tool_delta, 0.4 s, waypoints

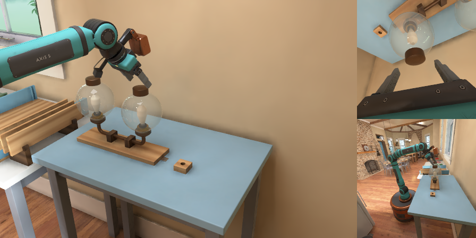R -142 397 1104, 42 80 42, -70 0 71, 90. Base. Camera 698, 0 44 90, 100 1 0

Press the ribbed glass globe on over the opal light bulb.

R509500430500500500500 B500500500
